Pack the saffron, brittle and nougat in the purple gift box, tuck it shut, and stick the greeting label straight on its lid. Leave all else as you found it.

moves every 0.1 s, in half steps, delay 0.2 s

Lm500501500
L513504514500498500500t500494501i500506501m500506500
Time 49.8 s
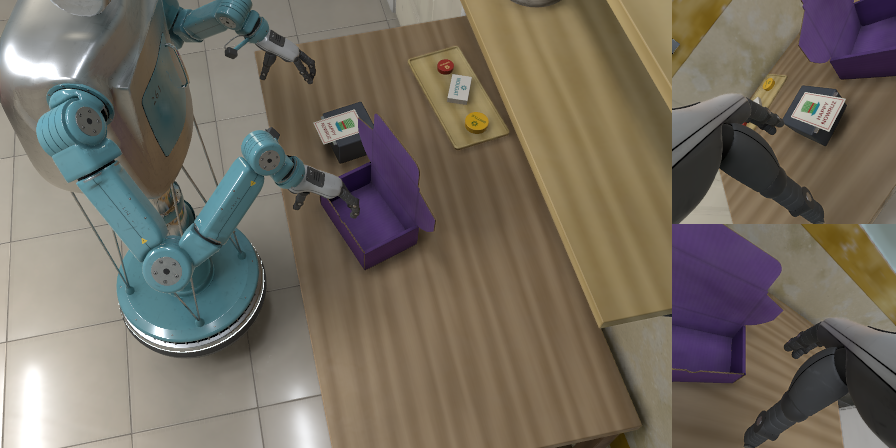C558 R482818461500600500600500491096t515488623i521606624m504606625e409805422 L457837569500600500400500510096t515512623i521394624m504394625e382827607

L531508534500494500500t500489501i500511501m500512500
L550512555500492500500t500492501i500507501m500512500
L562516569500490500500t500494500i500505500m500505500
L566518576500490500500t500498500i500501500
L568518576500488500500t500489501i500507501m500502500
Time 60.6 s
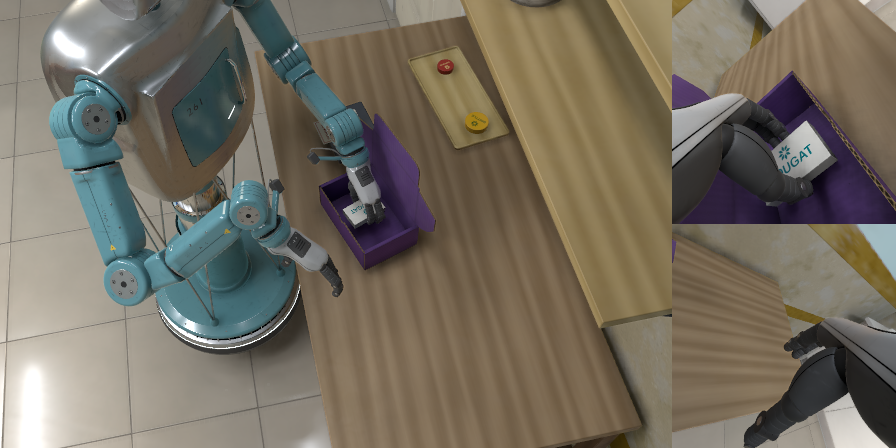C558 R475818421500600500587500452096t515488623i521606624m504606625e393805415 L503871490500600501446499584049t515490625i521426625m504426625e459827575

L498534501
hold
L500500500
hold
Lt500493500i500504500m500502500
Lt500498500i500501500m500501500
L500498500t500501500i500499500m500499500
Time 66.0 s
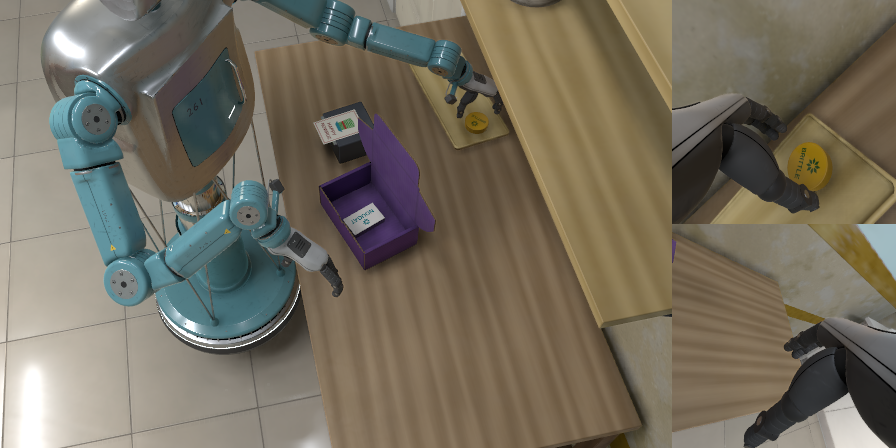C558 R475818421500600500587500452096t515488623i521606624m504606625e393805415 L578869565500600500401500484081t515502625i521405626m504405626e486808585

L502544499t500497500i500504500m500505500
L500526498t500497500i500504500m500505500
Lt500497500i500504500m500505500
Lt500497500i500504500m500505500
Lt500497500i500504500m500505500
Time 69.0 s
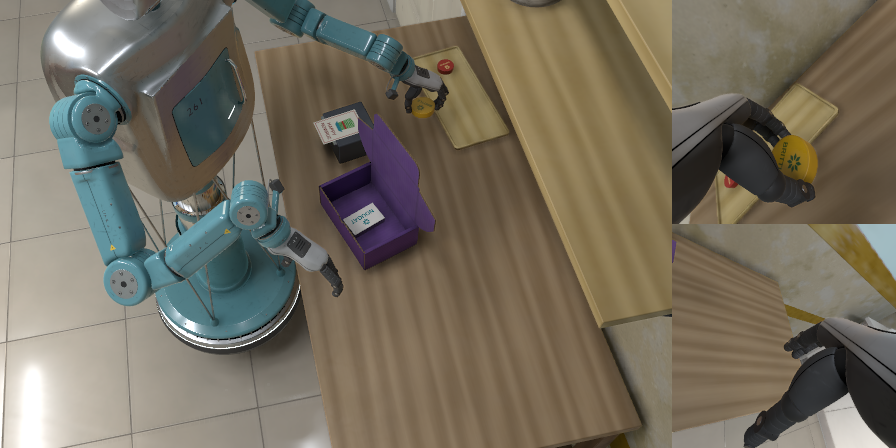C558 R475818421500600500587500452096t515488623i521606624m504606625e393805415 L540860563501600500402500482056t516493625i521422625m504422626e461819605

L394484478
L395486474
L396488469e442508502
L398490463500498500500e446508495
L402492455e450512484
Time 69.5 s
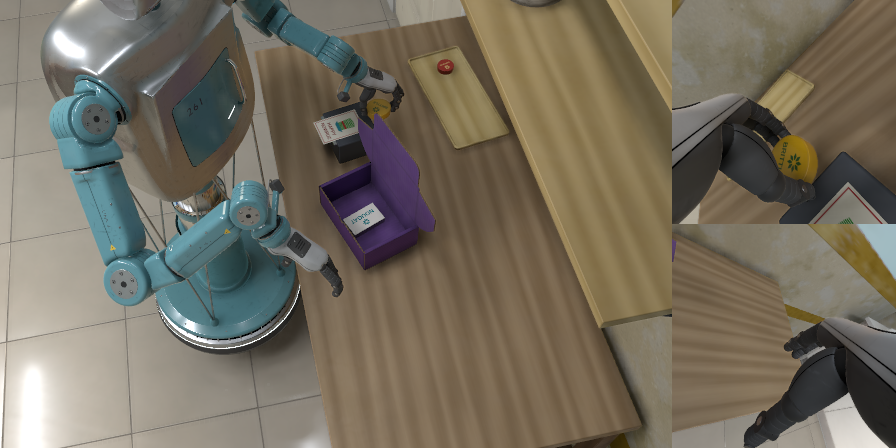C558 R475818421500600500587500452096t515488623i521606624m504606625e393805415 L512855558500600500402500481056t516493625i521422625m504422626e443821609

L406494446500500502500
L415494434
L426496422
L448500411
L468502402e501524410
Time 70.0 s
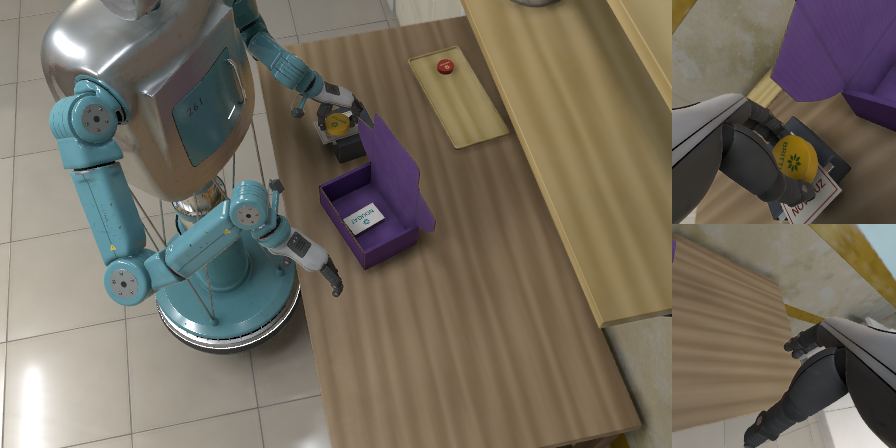C558 R475818421500600500587500452096t515488623i521606624m504606625e393805415 L485853542500600500402500480056t516493625i521422625m504422626e428827599

L495504396e520520402
L515506395500502500500e529514400
L533508399e536506404
L545508402
L552510406498502501500e559492420
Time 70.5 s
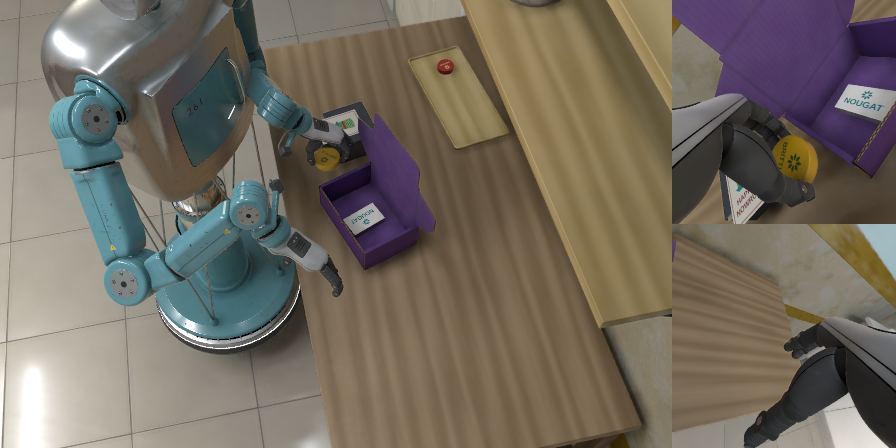C558 R475818421500600500587500451096t515488623i521606624m504606625e393805415 L483855517500600501402500481056t516493625i521422625m504422626e431831578

L557510409498504501500e584484436
L562512414e598474444
L564514415498502500500e598464446
L565520419498502500500e593456447
L564524425e581450448
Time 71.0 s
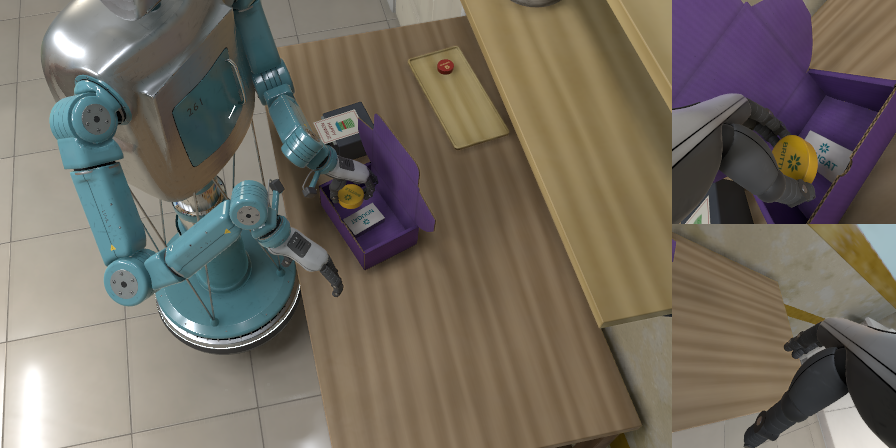C558 R475818421500600500587500451096t515488623i521606624m504606625e393805415 L498858492500600501401500483056t516493625i521422625m504422626e449827557

L550532448498502500500t501491500i499504500m500505499e557458462
L530538470e534472479
L513552489e522484493
L505562497e519490498
L502564500e517490498
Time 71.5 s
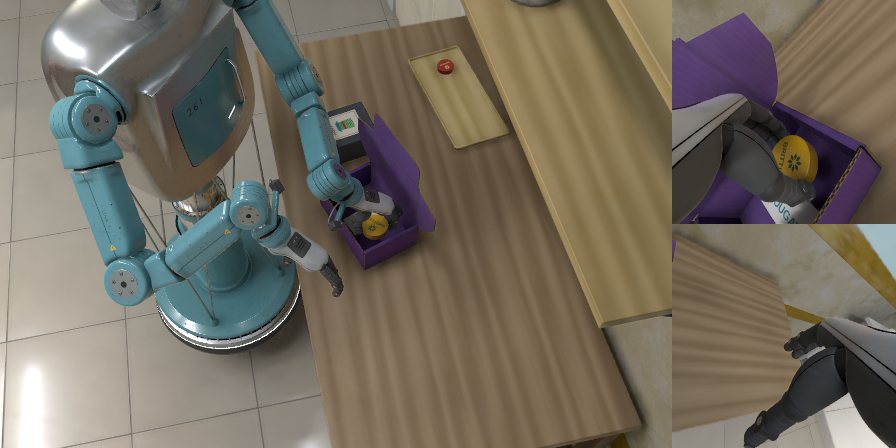C558 R475818421500600500587500452096t515488623i521606624m504606625e393805415 L510868477500600501401500484056t516493625i521422626m504422626e468816544

L500558502e512490493
L500534502e507492496
Lt499491499
hold
hold
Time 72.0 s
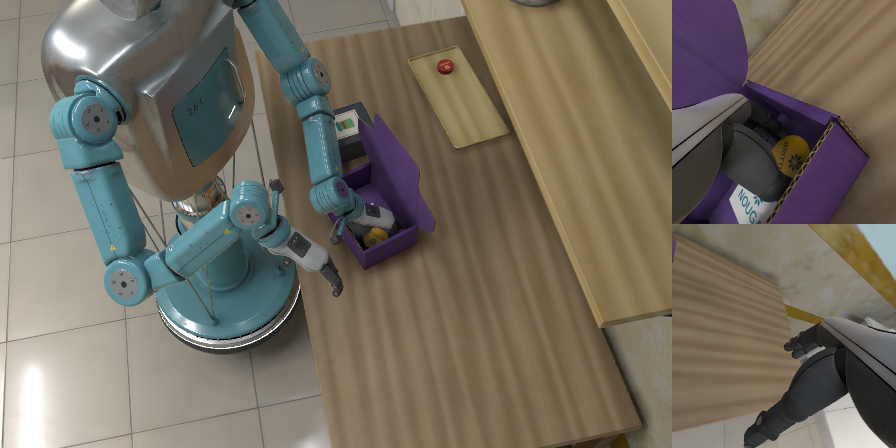C558 R475817421500600500587500452096t515488623i521606624m504606625e393805415 L510879477500600500401500484056t516493625i520422626m504422625e470813543

Lt499494500i500503499m500503499
L500498500t500498501i500501500m500501500
Lt500501500i500499500m500499500e510494500
L500492500i500498500
L500472500t500501500i500498500m500498500
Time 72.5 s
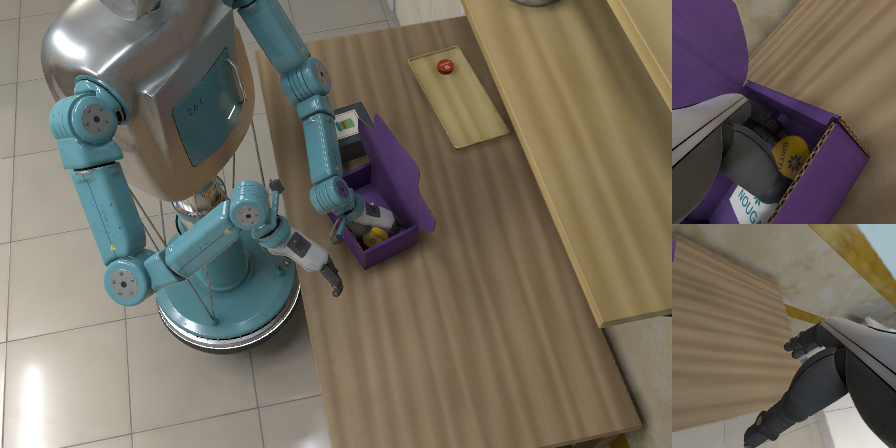C558 R475818421500600500587500452096t515488623i521606624m504606625e393805415 L510879477500600500401500484057t516494625i521422626m504422625e471813543

L500450500t500502500i500497500m500497500
L502434500t500505500i500493500m500493500e524488512
L500430502t500503500i500491500m500491500e526486511
L491436510t499500500
L480446522501498502500t500497500i500497500
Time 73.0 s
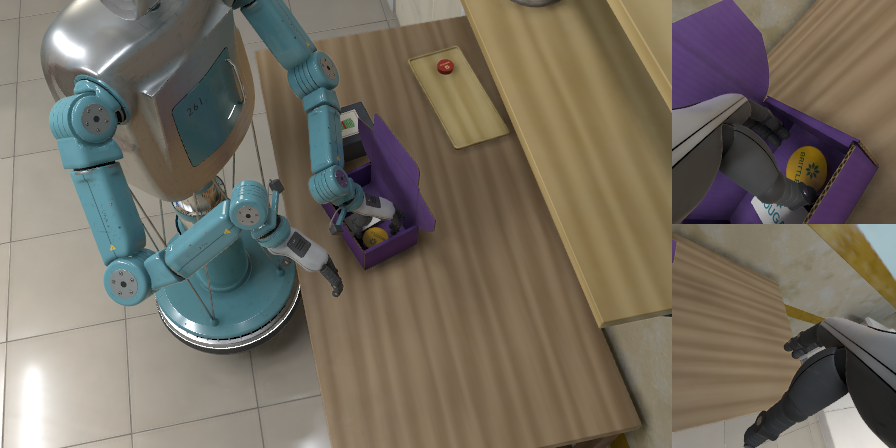C558 R475818421500600500587500452096t515488623i521606624m504606625e393805415 L510866477501600500401500484069t516499624i521414626m504415626e476811546

L460462546
L445472567500496500500
L437484579t500499500
L436492583502496500500
L439498582e447546567
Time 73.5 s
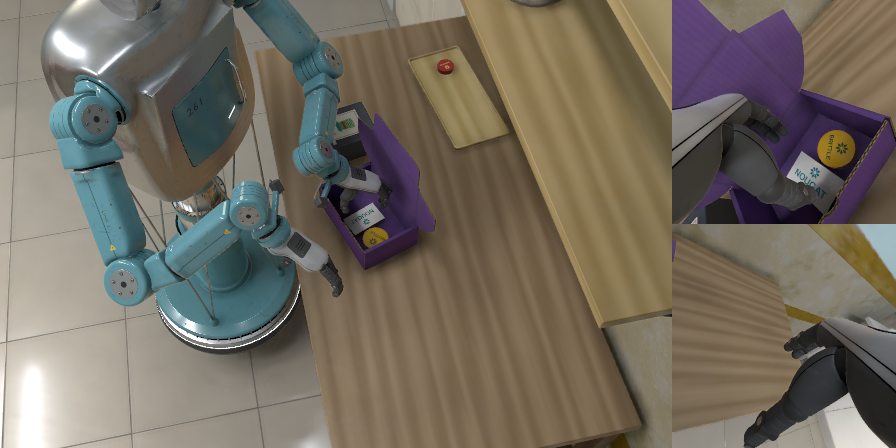C558 R475818421500600500587500452096t515488623i521606624m504606625e393805415 L499855491500600499402500482070t516496624i521411626m504411625e477816559

L441500582500496500500e394564565
L445502590502494500500e380558570
L450504595e401534577
L458506597502496500500e414518584
L468506599500496500500e413508588
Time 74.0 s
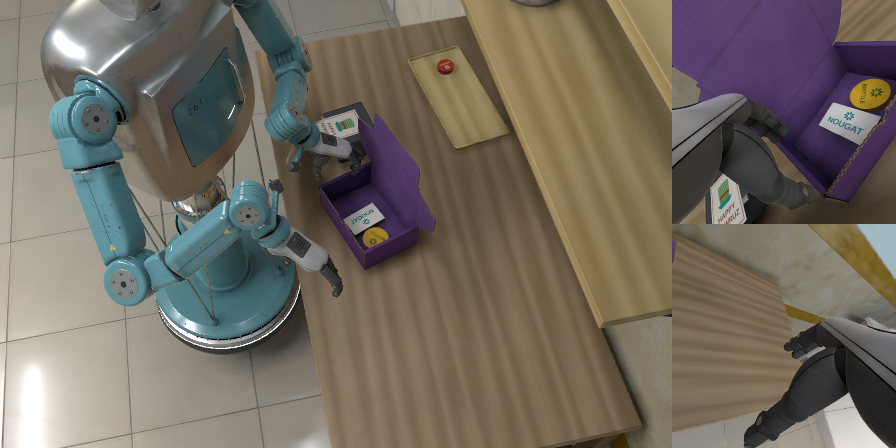C558 R475817421500600500587500452096t515488623i521606624m504606625e393805415 L484855514500600500402500479069t516496624i521411626m504411625e455828579

L483504603500496500500e413496588
L502504603502496499500e421484586
L525504599502496499500e455472582
L545502593502496499500e493466581
L560502585500494500500e515464572
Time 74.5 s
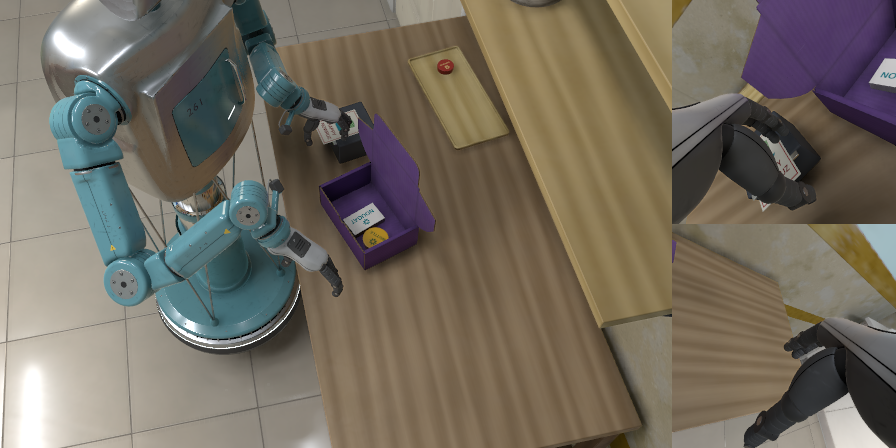C558 R475817421500600500587500452096t515488623i521606624m504606625e393805415 L482856541500600500403500476069t516496624i521411626m504411625e435825603

L570502577e524464561
L577502572500496500500e529466550
L580502569502496499500e531468541
L583502565502494499500e531470534
L583504565500494500500e530472528
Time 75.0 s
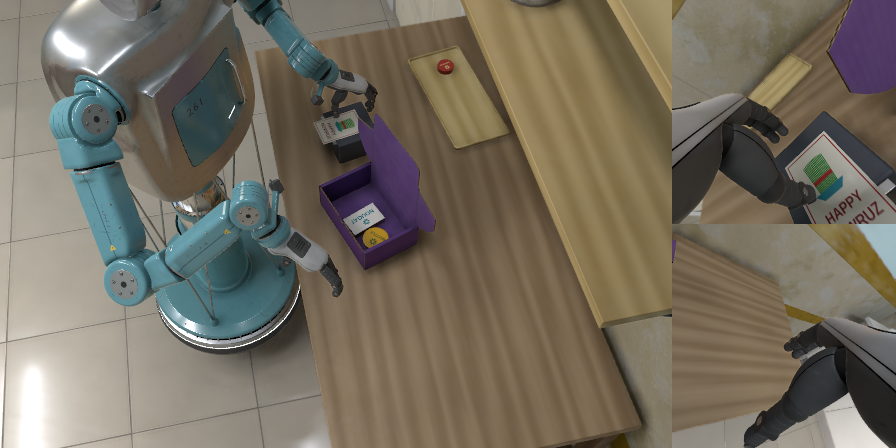C558 R475818421500600500587500452096t515488623i521606624m504606625e393805415 L499856560500600500404500472069t516496624i521411626m504411625e440818617

L583506565e529474526
L581508565500496498500e528476521
L580508567500494498500e529476517
L580508569
L578510568500496500500
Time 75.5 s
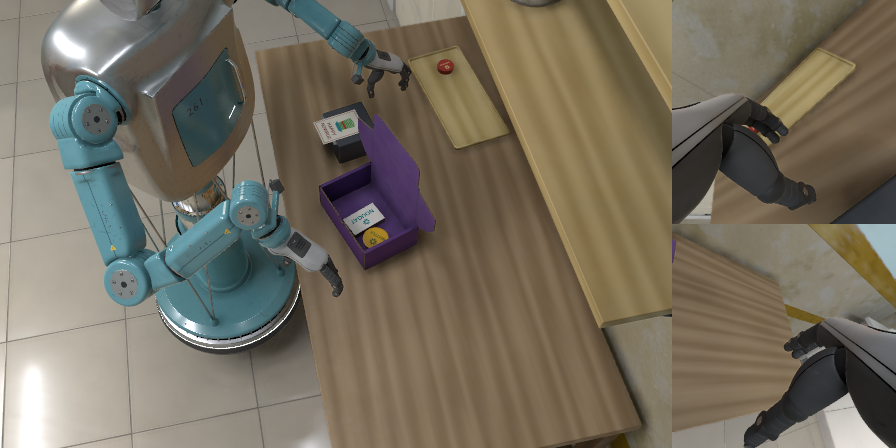C558 R475818421500600500587500452096t515488623i521606624m504606625e393805415 L524858580500600500406500467069t516496624i521411626m504411625e450809625

L576512570500494500500
L575512572500494498500
L575514572500496498500
L575514574500496498500
L573516573500496498500
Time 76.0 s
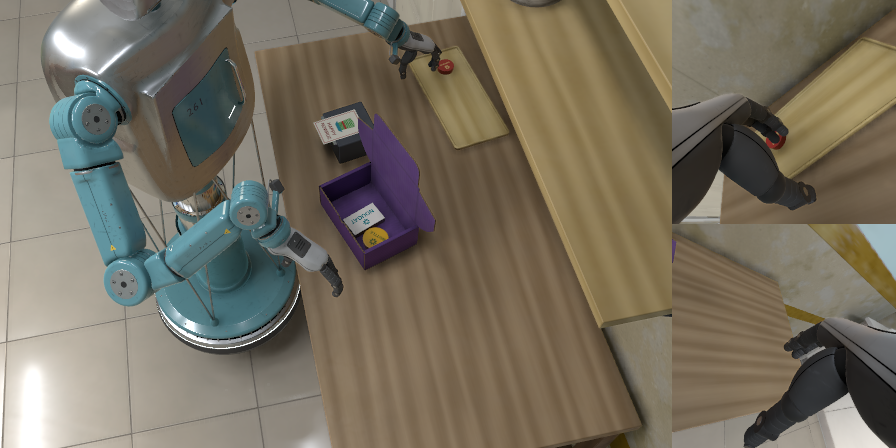C558 R475818421500600500587500452096t515488623i521606624m504606625e393805415 L543861597499600500407499464069t516496624i521411626m504411625e456805626

L569518570500494498500
L563520563
L541522543502498500500
L520522521
L505516505
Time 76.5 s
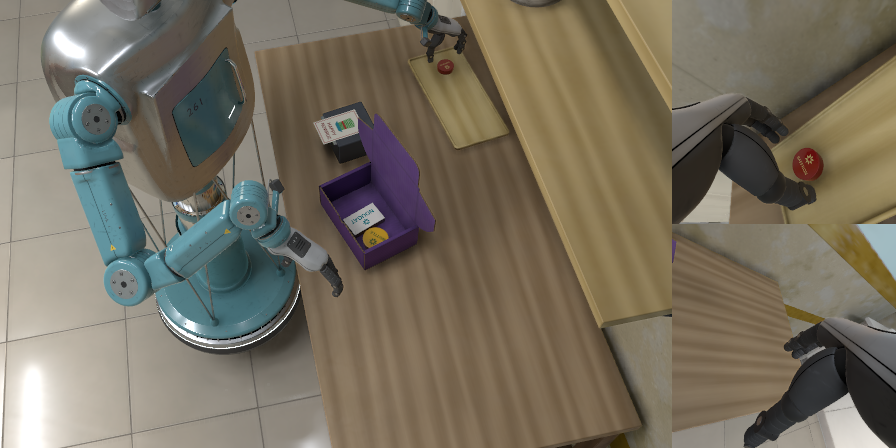C558 R475818421500600500587500452096t515488623i521606624m504606625e393805415 L561866615500600499408499460069t516496624i521411626m504411625e468803622

L502506500500500498500
hold
hold
L499522496t500497500i500501500m500502500
L497544495t500495500i500504500m500505500
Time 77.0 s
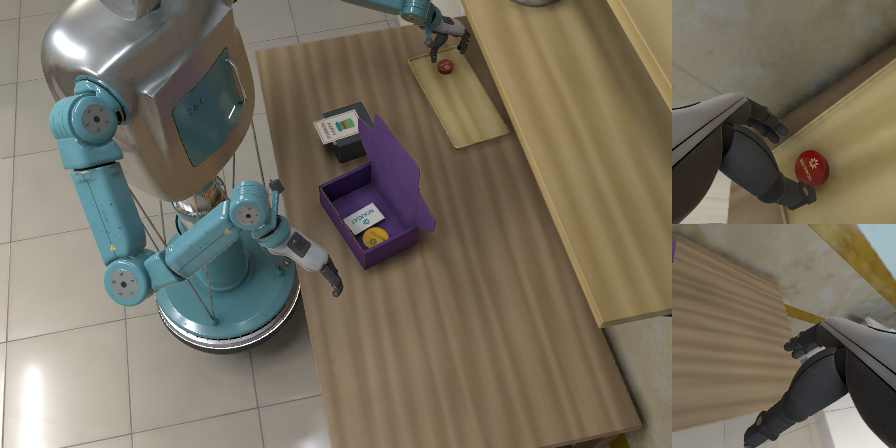C558 R475818421500600500587500452096t515488623i521606624m504606625e393805415 L563868617500600500409500460069t516496624i521411626m504411625e470803620

L497550495t500495500
L499544498t499495500i500504500m500505500
L500526500t499495500i500504500m500505500
L500508500t500496500i501504500m500505500
Lt500496500i501504500m500505500
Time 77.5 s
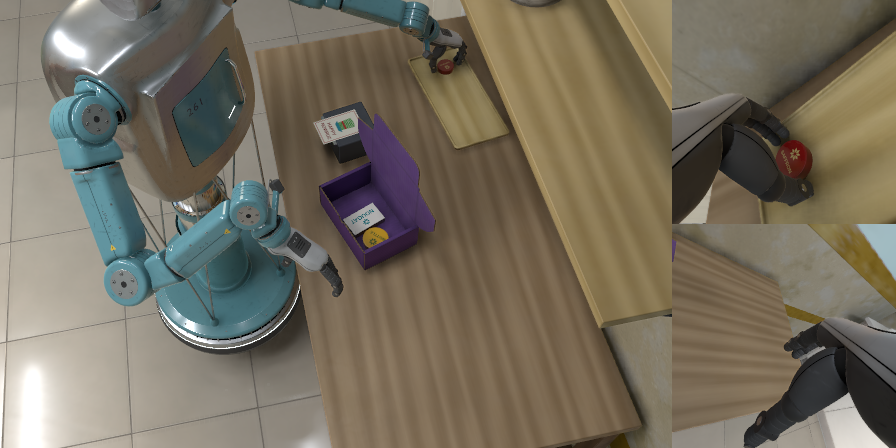C558 R475818421500600500587500452096t515488623i521606624m504606625e393805415 L562879616500600500408500460059t515490624i521416626m504417626e471807615

Lt500496500i500505500m500505500
Lt500496500i500505500m500505500
Lt500496500i500505500m500505500
Lt500496500i500506500m500505500
Lt500496500i500506500m500506500
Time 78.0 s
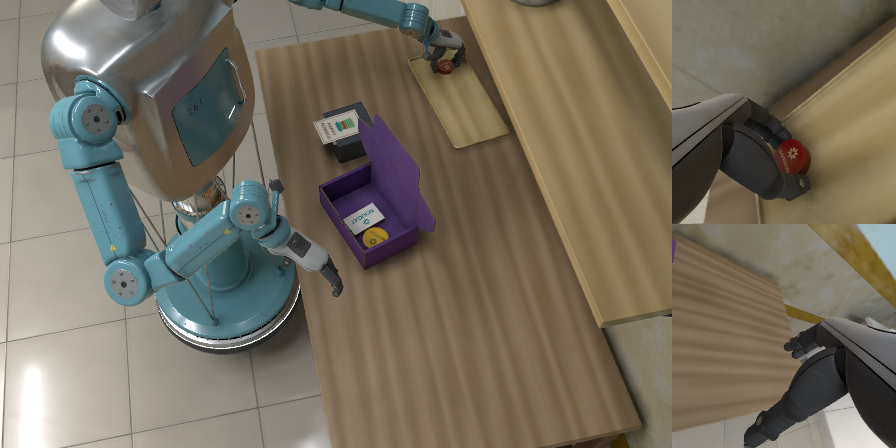C558 R475818421500600500587500452096t515488623i521606624m504606625e393805415 L562879616500600500408500460045t515484624i521423626m504425626e471807614

Lt500501500i500506500m500500499
Lt500496499i500502499m500501499
Lt500491499i500503499m501502499
L500492500t501489499
L500482500t501491499i500505499m500503499
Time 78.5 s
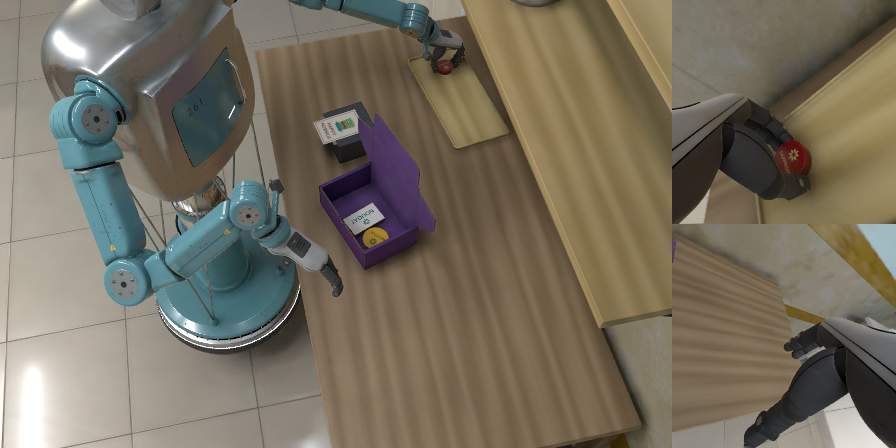C558 R475818421500600500587500452096t515488623i521606624m504606625e393805415 L562879616500600500409500460041t515484624i521427626m504427625e471807614

L500466500m500504499e497484522
L500458500
L500472500i499505499
hold
hold
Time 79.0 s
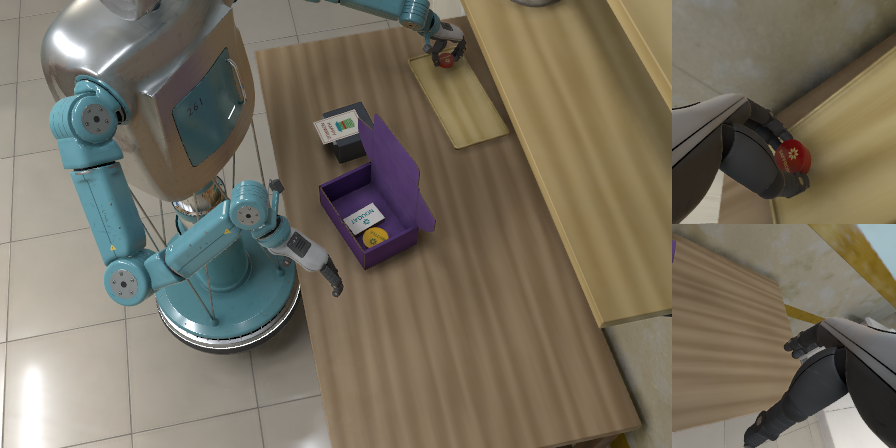C558 R475818421500600500587500452096t515488623i521606624m504606625e393805415 L562871616500600500409500460040t515482624i522427625m504427625e470804619

hold
L473492475
L444484449500502500500
L427480435
L423478428500504500500
L421478425
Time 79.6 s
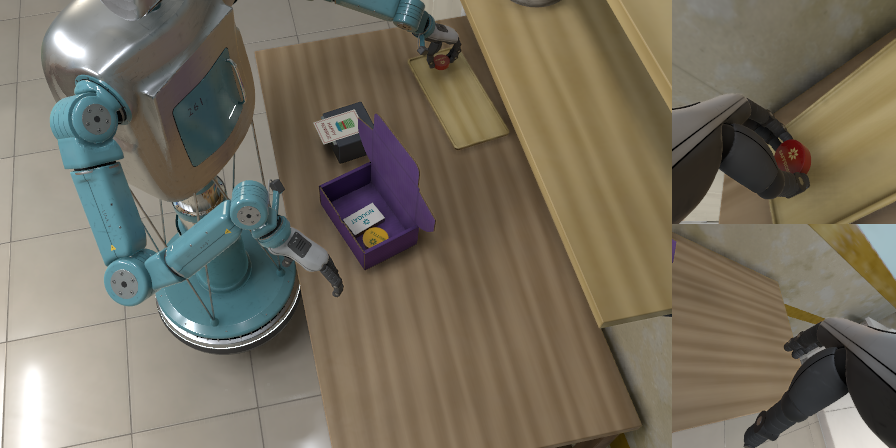C558 R475818421500600500587500452096t515488623i521606624m504606625e393805415 L557870611500600500408500460040t515482624i521427625m504427625e465805622

L423476426500504502500
L423474426500504502500e466508506
L421476425500504502500e471510501
L421478425500504502500e472514495
L421478425500504502500e474518489
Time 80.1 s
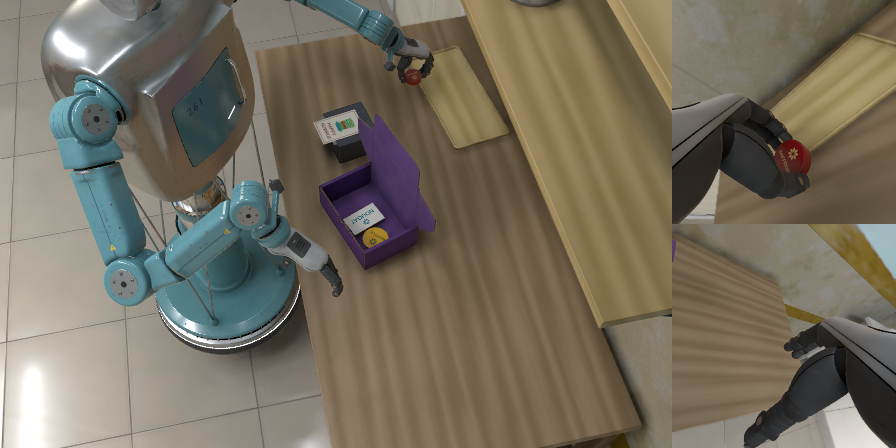C558 R475818421500600500587500452096t515488623i521606624m504606625e393805415 L534862590501600500407501464040t515482624i521427625m504427625e451808625

L421480427500506502500e475520486
L419484429e474524479
L419488429500504500500e475526475
L417488428500506500500
L417490428500506502500
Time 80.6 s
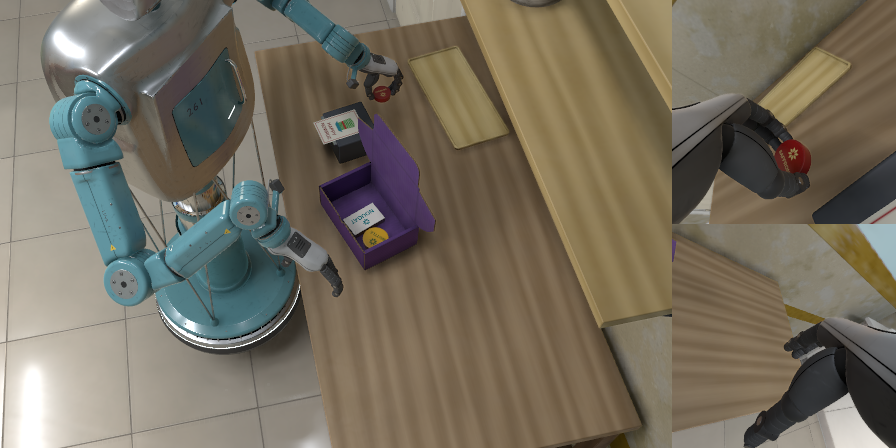C558 R475818421500600500587500452096t515488623i521606624m504606625e393805415 L512857570500600500406500467040t515482624i521427625m504427625e444814621

L419492427500506502500
L424494424500506500500
L429494419500506500500e484534440
L439494411500506502500e487536425
L453494406500506502500e483538407
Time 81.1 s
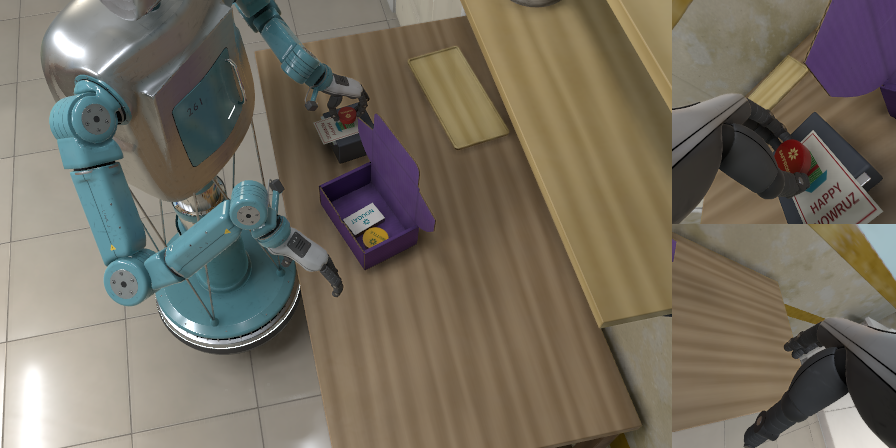C558 R475818421500600500587500452096t515488623i521606624m504606625e393805415 L492855552501600500404501472040t515482624i521427625m504427625e438821611

L477492400500506502500e498534399
L501490395500506502500e520524394
L528494396500508500500
L545500402498508500500
L552516414498506501500
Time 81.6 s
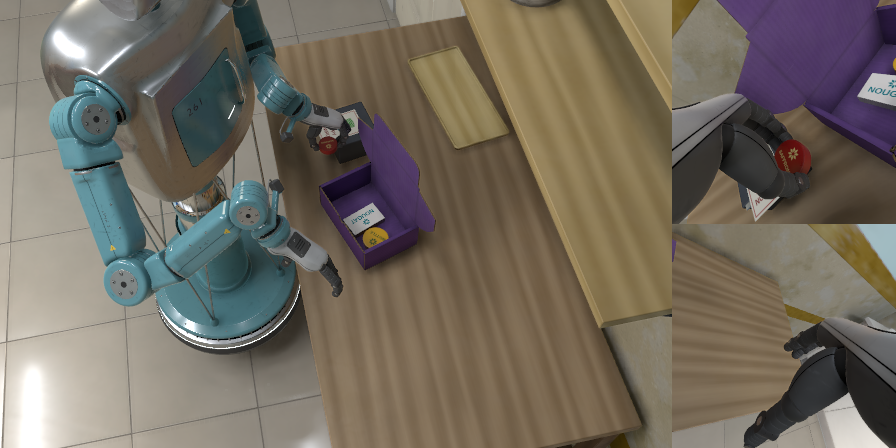C558 R475818421500600500587500451096t515488623i521606624m504606625e393805415 L482853526500600500403500477040t515482624i521427625m504427625e437830586

L551536428498506500500
L538556454498506500500
L522570477498504500500e509498498
L510574492e502500509
L502572500
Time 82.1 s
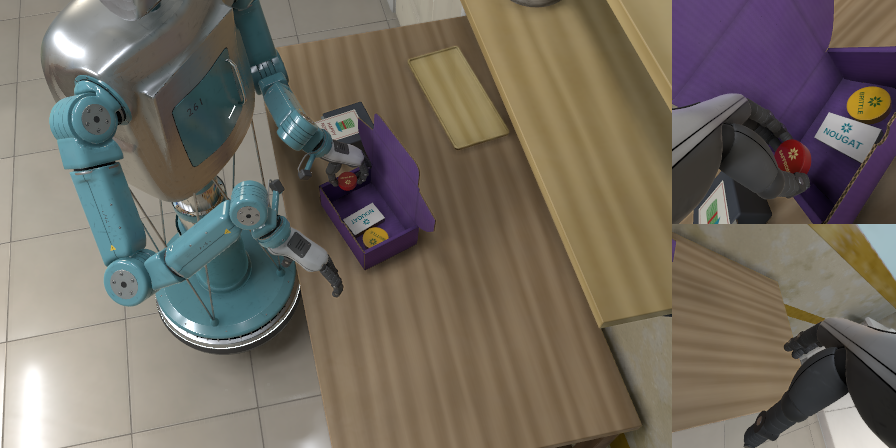C558 R475818421500600500587500452096t515488623i521606624m504606625e393805415 L495861505500600500401500484040t515482624i521427625m504427625e446830568

L500566502
L500558502500502500500
L500536502
hold
hold
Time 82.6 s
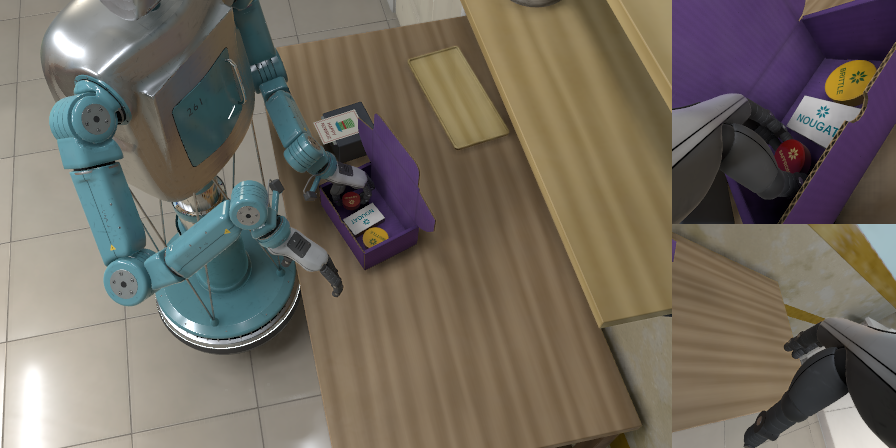C558 R475818421500600500587500452096t515488623i521606624m504606625e393805415 L495879504500600500401500485040t515482624i521427625m504427625e444830569

hold
Lt500496500i500502500m500502500
L500498500t501500500i500501500m500501500
L500496500t500501500i500499500m500499500
L500492500t500501500i500498500m500498500
L500474500t500502500i500497500m500497500
